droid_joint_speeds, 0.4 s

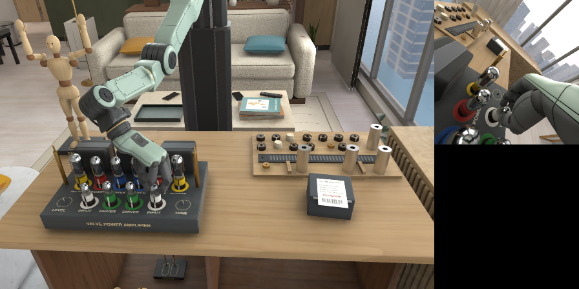R joints 14 58 39 38 -88 -90, 812 -55 126, 14 -1 -99, 27 96 3, 16, tips 19 40 148, 31 74 150, 8 75 149, -14 52 67. Torso joints 622. Base. Camera 1511 185 703, -84 -7 -53, -6 100 -4

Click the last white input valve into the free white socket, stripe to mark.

[0.00, 0.06, -0.24, 0.01, 0.14, -0.11, 0.99, 0.000, 0.000, 0.000, 0.000, 0.000, 0.000, 0.000, 0.000, 0.000, 0.000, 0.000, 0.000, 0.000, 0.000, 0.000, 0.000]
